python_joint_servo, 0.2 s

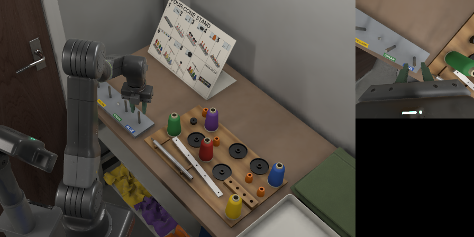R joints -6 36 91 0 53 0, 535 -17 95, 0 0 -100, 10 -100 0, 33. Torso joints 418. Base. Camera -595 -490 1469, 63 18 -76, 28 -96 1
arm.servo_j([-0.101, 0.627, 1.589, -0.001, 0.922, 0.004])
arm.gripper.move(0.033)
torso.move(0.418)
base.move(0.000, 0.000, 0.000)

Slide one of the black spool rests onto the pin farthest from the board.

arm.servo_j([-0.049, 0.572, 1.553, -0.001, 1.016, -0.031])
